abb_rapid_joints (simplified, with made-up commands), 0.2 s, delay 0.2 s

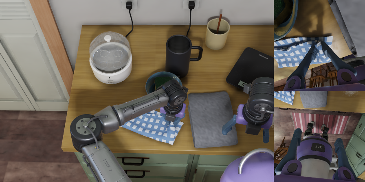R joints 117 5 -82 88 -63 100 -92, 374 46 302, 0 0 -100, 0 -100 0, 100. L joints 89 50 -97 99 88 -82 45, 502 277 32, 0 0 -100, -5 -100 0, 6. Torso joints 270. Camera -104 201 1228, 50 17 -85, 24 -97 -5
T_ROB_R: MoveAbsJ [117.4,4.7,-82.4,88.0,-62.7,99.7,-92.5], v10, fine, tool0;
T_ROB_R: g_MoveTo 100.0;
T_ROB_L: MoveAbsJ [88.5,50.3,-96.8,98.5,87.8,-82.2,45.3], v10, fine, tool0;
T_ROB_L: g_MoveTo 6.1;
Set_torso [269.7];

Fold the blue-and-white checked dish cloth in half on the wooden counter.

T_ROB_L: MoveAbsJ [88.3,49.8,-96.7,100.6,87.4,-82.2,42.8], v50, fine, tool0;
T_ROB_L: g_MoveTo 41.9;
